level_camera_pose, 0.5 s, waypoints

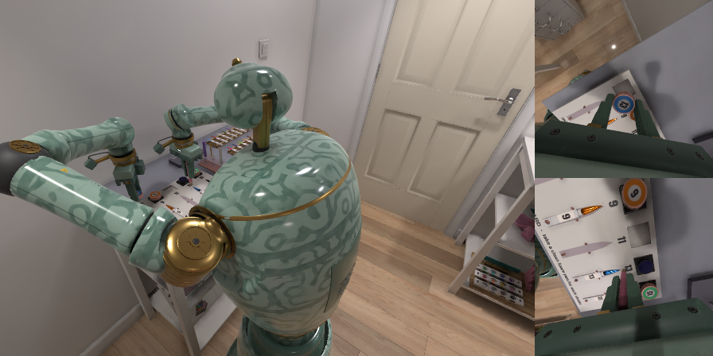R -260 551 769, 1 100 0, -82 1 58, 11. L -399 544 646, 0 100 0, -22 0 97, 36. Base. Camera 625, 2 59 81, 100 -3 0
R435638442501600500418501558011 L400636411500600500478500597036 B500500500

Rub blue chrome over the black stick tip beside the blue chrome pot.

R425635449500600499418501558000 L400636412500600500478500598022
